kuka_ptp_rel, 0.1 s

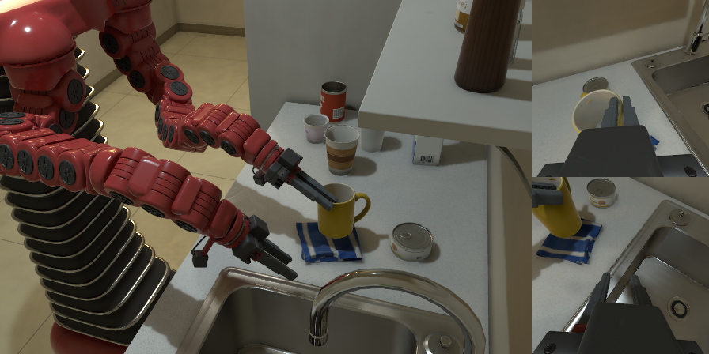R joints 86 36 -36 1 46 -23 -46, 726 -351 1000, 56 32 -76, 50 -87 0, 32. L joints -12 20 -23 16 -51 -23 16, 767 -192 1041, 88 -17 -44, -22 -97 -5, 7. Torso joints 611. Camera 931 -994 1703, -28 76 -59, 95 32 -4

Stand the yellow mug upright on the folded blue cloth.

L: PTP_REL {A1 -0.36, A2 -0.16, A3 0.16, A4 -0.07, A5 -0.27, A6 0.21, A7 0.54}
L: GRIP(5.6)
